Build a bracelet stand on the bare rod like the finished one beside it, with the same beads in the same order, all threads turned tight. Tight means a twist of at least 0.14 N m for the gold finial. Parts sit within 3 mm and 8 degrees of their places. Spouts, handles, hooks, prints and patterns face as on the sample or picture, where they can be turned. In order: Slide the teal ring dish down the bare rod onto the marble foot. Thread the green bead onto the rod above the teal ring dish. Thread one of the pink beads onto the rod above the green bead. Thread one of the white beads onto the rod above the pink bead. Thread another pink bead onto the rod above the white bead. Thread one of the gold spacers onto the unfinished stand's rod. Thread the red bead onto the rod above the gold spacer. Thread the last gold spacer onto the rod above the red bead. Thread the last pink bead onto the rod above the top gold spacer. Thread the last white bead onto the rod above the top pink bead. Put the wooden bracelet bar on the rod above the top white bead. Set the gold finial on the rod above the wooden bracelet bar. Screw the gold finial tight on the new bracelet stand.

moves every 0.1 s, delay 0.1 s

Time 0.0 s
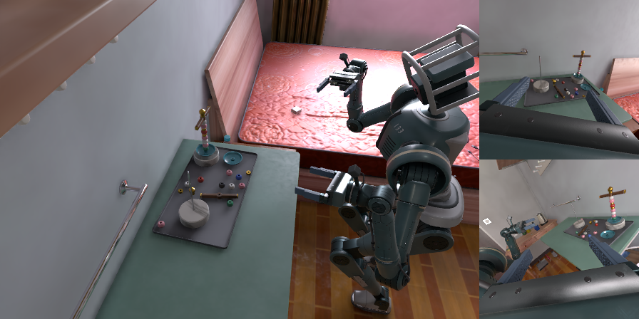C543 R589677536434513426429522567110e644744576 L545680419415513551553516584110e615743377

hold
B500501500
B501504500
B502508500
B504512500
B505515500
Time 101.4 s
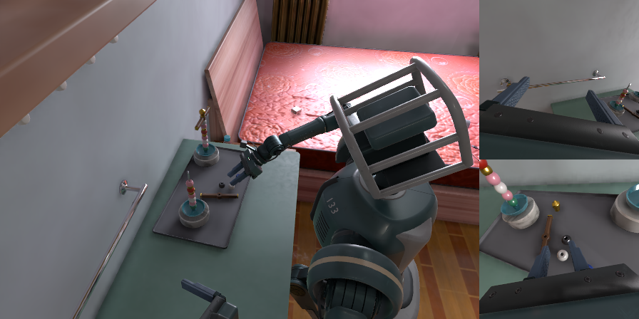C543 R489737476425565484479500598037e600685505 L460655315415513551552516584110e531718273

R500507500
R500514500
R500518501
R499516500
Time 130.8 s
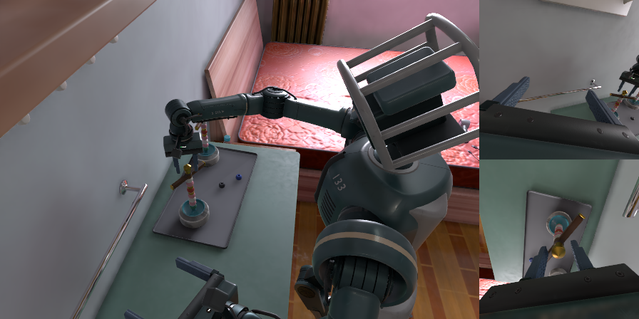C543 R456688441500600500401500484045e525646468 L460635315415513551552516584110e531698273

R500500500500448500500
R500500500500448500500
R500500500500449501500
R500501500499449501500
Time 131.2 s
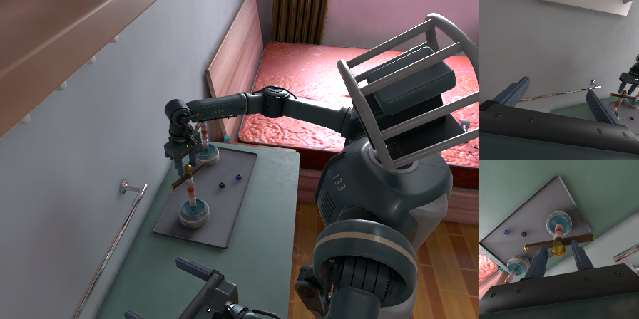C543 R456688441500600500446500416045e525645468 L460635315415513551552516584110e531698273

R500501500499453500500
R500500500500471500500
R500499499500489500500
hold
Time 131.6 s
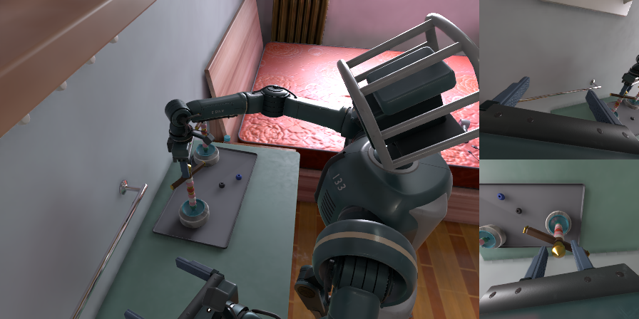C543 R456689441500600500496500400045e525644468 L460635315415513551552516584110e531698273

R500500500500500500500
hold
R499500501
R499499501500500500460
R499499501500500500460
R500500500500500500460
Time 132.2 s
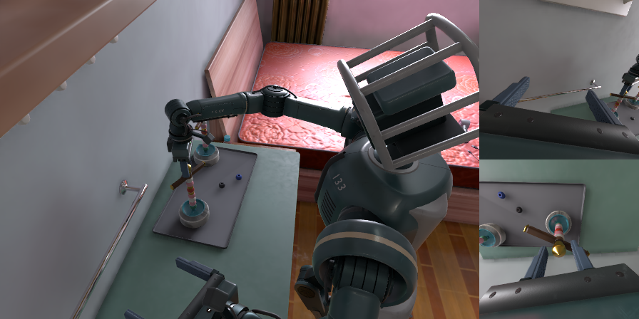C543 R455688441500600500496500400044e525644468 L460635315415513551552516584110e531698273

R500500500500500500465
hold
hold
hold
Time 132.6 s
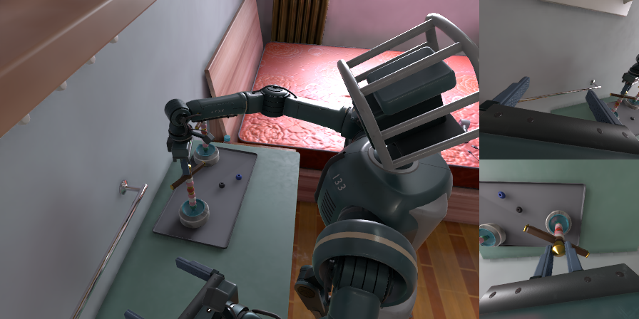C543 R455688441500600500496500400023e525644468 L460635315415513551552516584110e531698273

hold
R500500500500522500500
R500500500500544500500
R500500500500554500500
R500500500500554499500e500504499
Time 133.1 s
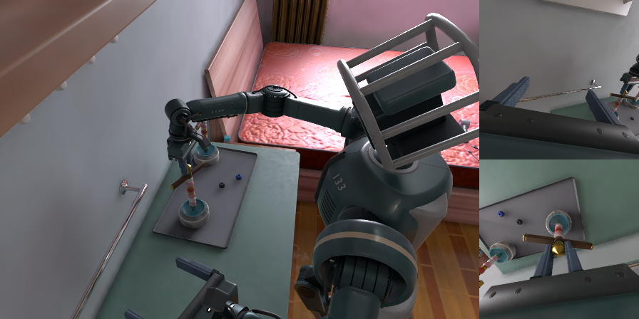C543 R455688441500600500458500409023e525644468 L460635315415513551552516584110e531698273

R500500500500555499500
R500500499501555499500
R500500499501555499500
R500500500500555499500
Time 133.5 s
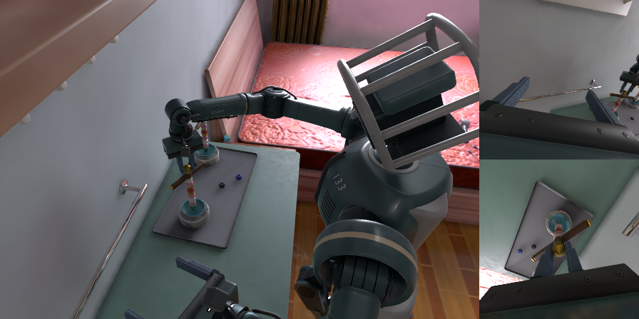C543 R455688441500600500406500465023e525645468 L460635315415513551552516584110e531698273

R500500500500555499500
R500500500500554499500
R500500499500554499500
R500500499500555499500
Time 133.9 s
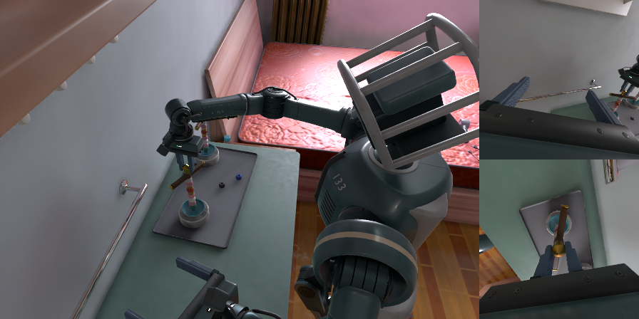C543 R455688441499600500409499541023e525646468 L460635315415513551552516584110e531698273

R500501499500555499500e500506498
R499501500500555499500
R499501500499555499500
R499501500499551499500
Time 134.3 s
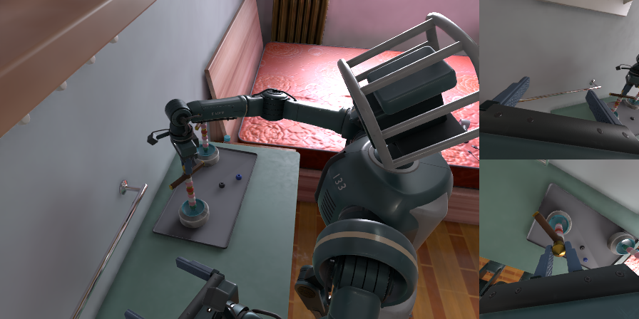C543 R455688441500600501465499594023e525647467 L461635315415513551552516584110e531698273

R500501500499533500500
hold
R499501500499503500500
hold
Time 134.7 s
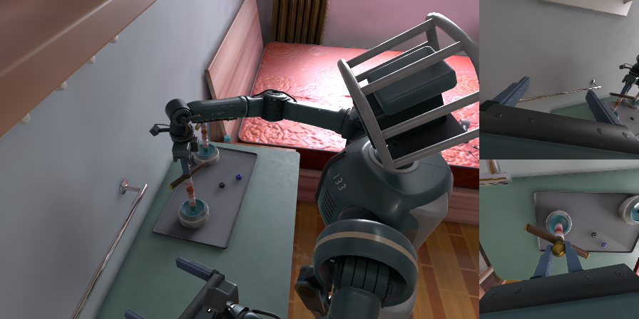C543 R456688441500600501504499600023e525648467 L461635315415513551552516584110e531698273

hold
hold
R499501501499521500500
R499501501499542500500
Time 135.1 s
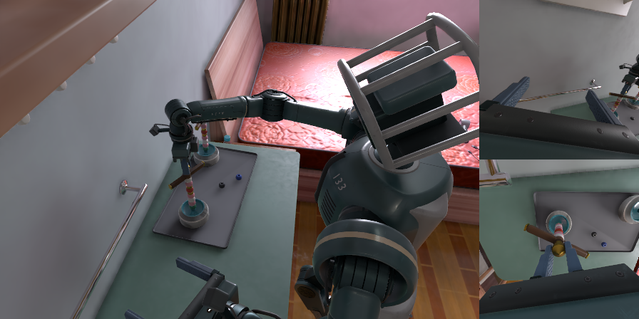C543 R455688441500600501507499600023e524648467 L461635315415513551552516584110e531698273

R499501500500553500500
R499501500500554500500
R500501501500554500500
R500501502499552500500
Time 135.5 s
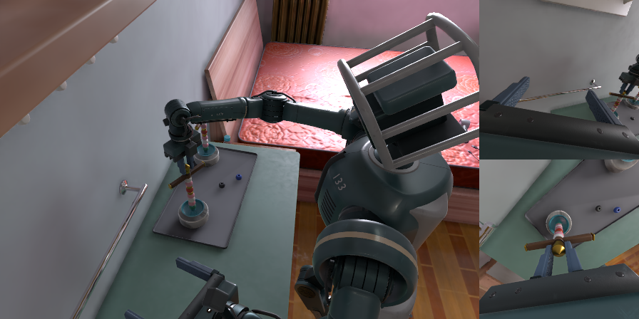C543 R455688441500600501572499569023e524649467 L460635315415513551552516584110e531698273

R499500502500540500500
R499500502500527500500
R499501501500520500500
R500501502500519500500
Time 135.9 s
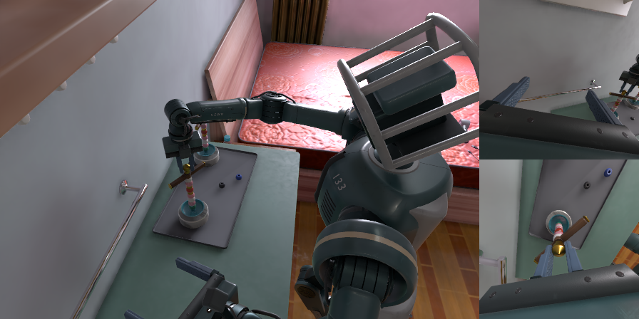C543 R455688441500600500597500525023e524649466 L460635315415513551552516584110e531698273

R500500502500518500500
R500500502500520500500
R500500502500532500500
R500500502500543500500
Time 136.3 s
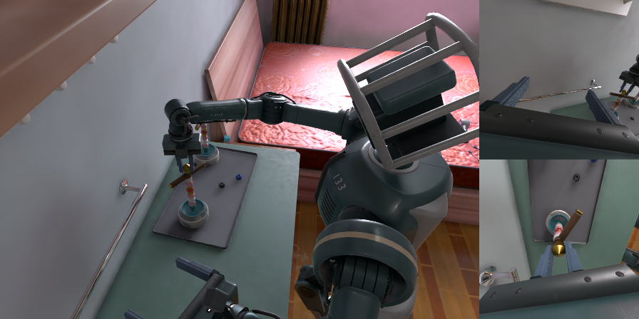C543 R455688441500600500600500496023e524650466 L460635315415513551552516584110e531698273

R500500502500538500500
R500500502501527500500
R500500502501520500500e500504499
R500500502501518500500
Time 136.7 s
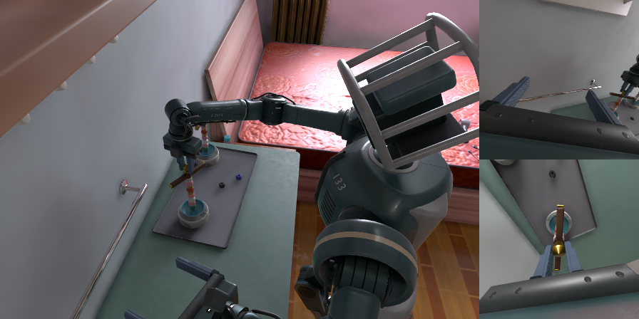C543 R455689441500600500586500450023e524651466 L460635315415513551552516584110e531698273

R500500502500518500500
R500500502500517500500
R500500502501511500500
hold
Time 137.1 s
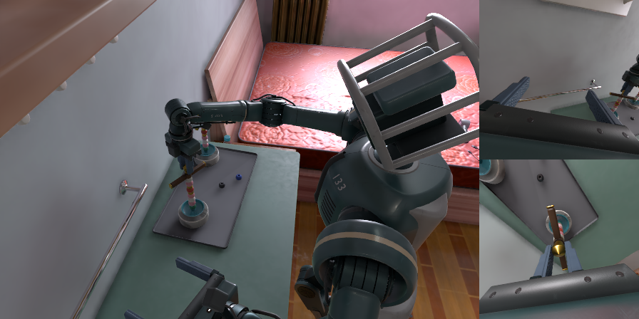C543 R455689441500600499572500430023e524652466 L460635315415513551552516584110e531698273

hold
hold
R500500502500500500513
hold
hold
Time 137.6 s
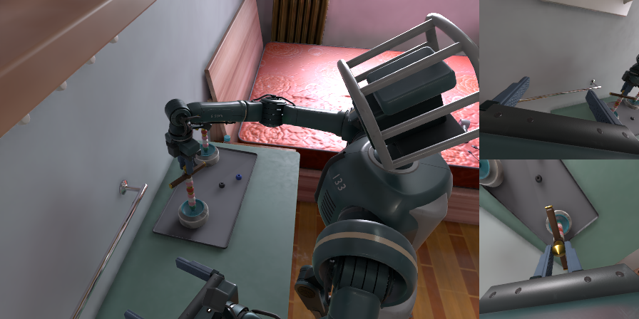C543 R455689441500600500570500429025e524652466 L460635315415513551552516584110e531698273

hold
R500500500501487500500
R500500500500466500500
R500500499500451501500
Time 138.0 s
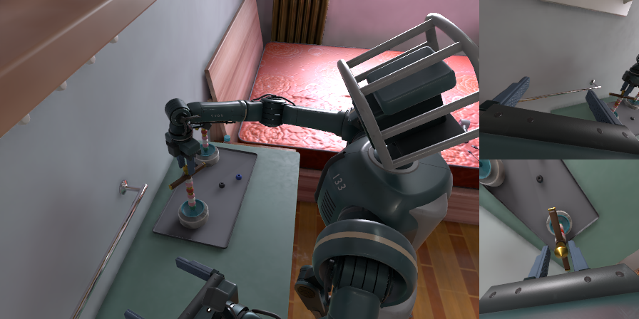C543 R455689441500600500575500433036e524652466 L460635315415513551552516584110e531698273

R500500500500446501500
R501500500500444500500
R501500500500444500500
R500500500500445501500
